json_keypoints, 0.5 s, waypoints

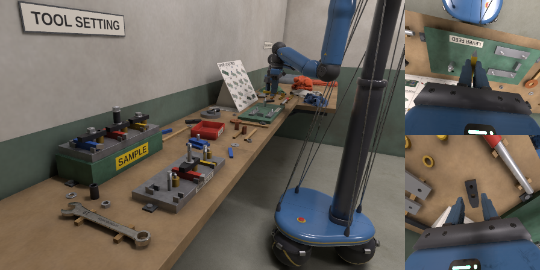R 422 -238 57, 0 0 -100, -79 61 0, 40. L 340 51 127, 0 0 -100, 0 100 0, 11. Base. Camera 53 1572 375, 41 -85 -33, -90 -44 3
{"right": {"points": [422.7, -237.8, 177.1, 446.1, -256.0, 57.1, 398.5, -219.6, 57.2]}, "left": {"points": [340.6, 51.7, 246.7, 340.5, 67.0, 126.7, 340.4, 35.9, 126.8]}, "base": [0.0, 0.0, 0.000]}

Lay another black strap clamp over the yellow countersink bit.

{"right": {"points": [422.6, -236.6, 135.7, 445.9, -255.0, 15.6, 398.6, -218.2, 15.7]}, "left": {"points": [340.6, 51.6, 247.1, 340.6, 65.1, 127.1, 340.4, 37.4, 127.2]}, "base": [-0.1, 0.1, 0.000]}
